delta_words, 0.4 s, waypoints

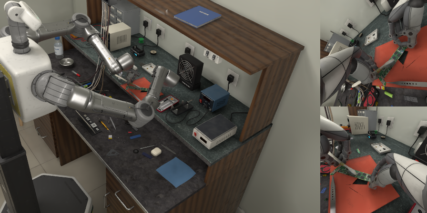R 40 1170 1575, -50 87 6, 11 0 99, 0, tips 19 46 122, 21 57 124, 7 48 68, -11 46 61. L -85 1139 1596, -19 98 6, -38 -2 -93, 6, tips 17 -38 134, 25 -61 135, 6 -60 135, -12 -60 131. Base. Camera 1341, 5 63 77, 100 -9 0

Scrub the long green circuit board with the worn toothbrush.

R left 1 down 2 tipaway 0t501510497i501490495m500500500r500500500 L left 29 down 5 away 9 tipaway 0 close 6t495478491i498512495m500508496r500501500
